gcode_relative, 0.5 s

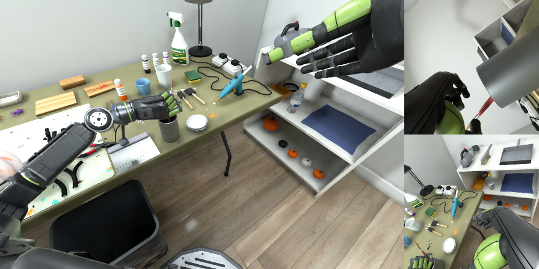R 384 -63 385, 33 71 -61, 79 -57 -23, 96, tips 15 -12 123, 21 106 124, 4 106 125, -13 107 122, -28 104 102. L 548 214 152, 98 -18 -8, 18 98 -1, 25, tips 17 -19 107, 17 -74 108, 6 -44 74, -10 -40 66, -21 -39 59. Camera 99 16 494, 66 13 -74, 20 -98 0

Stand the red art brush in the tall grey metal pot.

T1 G91 G1 X-0.3 Y0.2 Z0.1
T2 G91 G1 X-60.9 Y8.4 Z42.1 A0.0 B0.0 C0.0 S25.1
